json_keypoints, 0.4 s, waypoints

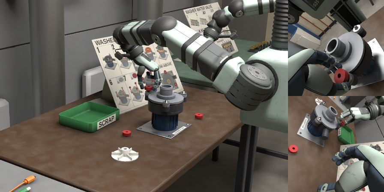R 425 -246 174, -1 0 -100, 47 88 0, 53, tips 13 6 105, 20 72 106, 6 72 105, -9 34 55. L 501 10 139, -1 -1 -100, 92 39 -1, 29, tips 13 -18 105, 20 -60 105, 5 -60 106, -8 -34 56. Base. Camera -331 1405 643, 49 -81 -32, -85 -53 3
{"right": {"points": [426.1, -246.4, 294.5, 407.2, -278.6, 174.7, 441.8, -213.8, 174.3], "thumb": [12.6, 6.1, 104.7], "index": [19.9, 72.2, 105.8], "middle": [5.6, 72.3, 105.1], "ring": [-8.9, 33.9, 54.9]}, "left": {"points": [501.9, 10.9, 259.2, 523.9, 19.9, 139.0, 478.6, 0.5, 139.4], "thumb": [12.7, -18.1, 104.6], "index": [19.6, -59.9, 105.5], "middle": [4.9, -60.1, 105.6], "ring": [-8.2, -33.7, 55.7]}, "base": [0.0, 0.0, 0.000]}

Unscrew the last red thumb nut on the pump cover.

{"right": {"points": [425.7, -246.1, 294.7, 406.7, -278.6, 174.9, 441.5, -213.3, 174.5], "thumb": [12.7, 5.5, 104.7], "index": [19.9, 72.4, 105.8], "middle": [5.5, 72.4, 105.1], "ring": [-8.9, 33.8, 55.0]}, "left": {"points": [501.5, 10.2, 259.0, 513.7, 17.9, 139.0, 487.5, 3.0, 139.1], "thumb": [12.7, -22.5, 104.6], "index": [19.7, -55.9, 105.1], "middle": [4.9, -55.8, 105.2], "ring": [-8.2, -33.7, 55.8]}, "base": [-0.1, 0.1, 0.000]}
